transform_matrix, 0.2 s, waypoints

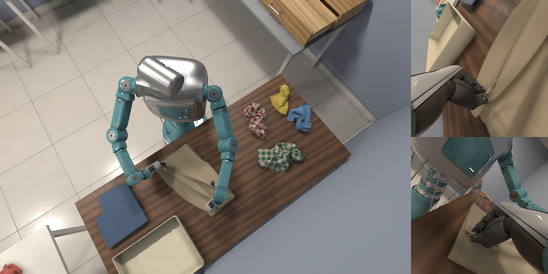R 464 -49 34, -24 28 -93, -60 71 37, 0, tips 14 34 125, 21 48 125, 5 50 126. L 669 314 33, -8 29 -95, -75 62 25, 0, tips 16 -37 125, 22 -49 125, 8 -51 124. Base. Camera 679 256 1487, -29 -3 -96, -11 99 0
right matrix: -0.764 -0.599 -0.239 0.464 -0.645 0.710 0.282 -0.049 0.001 0.369 -0.929 0.034; gripper: 0.000; thumb: 0.014 0.034 0.125; index: 0.021 0.048 0.125; middle: 0.005 0.050 0.126
left matrix: -0.660 -0.747 -0.076 0.669 -0.732 0.617 0.289 0.314 -0.169 0.246 -0.954 0.033; gripper: 0.000; thumb: 0.016 -0.037 0.125; index: 0.022 -0.049 0.125; middle: 0.008 -0.051 0.124
base: 0.000 0.000 0.000

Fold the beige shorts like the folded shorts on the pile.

right matrix: -0.764 -0.599 -0.239 0.464 -0.645 0.711 0.281 -0.049 0.001 0.369 -0.930 0.036; thumb: 0.017 0.047 0.118; index: 0.021 0.050 0.122; middle: 0.004 0.055 0.124
left matrix: -0.660 -0.747 -0.076 0.670 -0.731 0.617 0.290 0.314 -0.170 0.247 -0.954 0.035; thumb: 0.017 -0.047 0.119; index: 0.020 -0.050 0.123; middle: 0.005 -0.057 0.123
